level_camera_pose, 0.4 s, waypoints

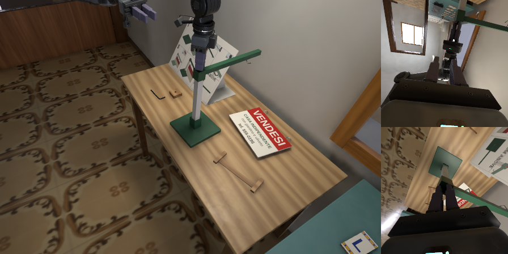R 46 459 723, -2 100 -1, 30 1 95, 12. L -138 349 854, 68 10 -72, 73 2 69, 28. Base. Camera 790, 2 74 68, 100 -3 0
R512615431498600499530501595012 L466587464568510428573502569028 B500500500

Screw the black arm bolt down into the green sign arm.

R512615431498600499558502581025 L466587464567510427574502568028
